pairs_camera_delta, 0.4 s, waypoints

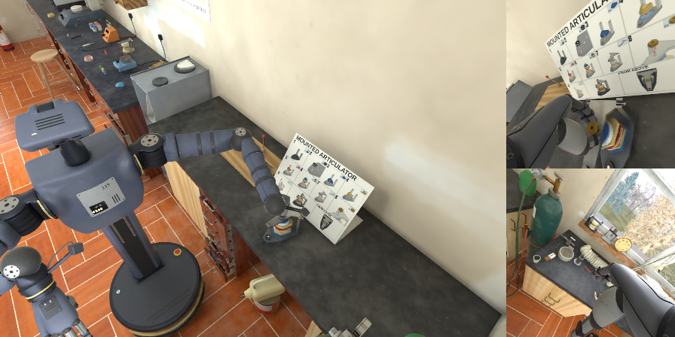R -434 395 739, 1 69 73, 64 56 -53, 96, tips 15 -12 123, 21 106 124, 4 106 125, -13 107 122, -28 104 102. L 120 187 1185, 1 69 72, -28 70 -66, 17, tips 16 -31 123, 23 -64 125, 7 -64 124, -10 -41 57, -21 -40 53. Base. Camera 1973, -1 -69 -73

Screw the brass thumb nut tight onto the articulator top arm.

R: position x=+1 y=+0 z=+0 thumb thumb_x=+0 thumb_y=+0 thumb_z=+0 | L: position x=-1 y=+2 z=+4 rotation rx=+0.5 ry=+29.5 rz=+31.4 grip=-15 thumb thumb_x=+2 thumb_y=-24 thumb_z=-9 index index_x=-1 index_y=+13 index_z=-4 middle middle_x=-1 middle_y=+13 middle_z=-5 ring ring_x=-1 ring_y=-2 ring_z=-1 little little_x=+0 little_y=-1 little_z=-1
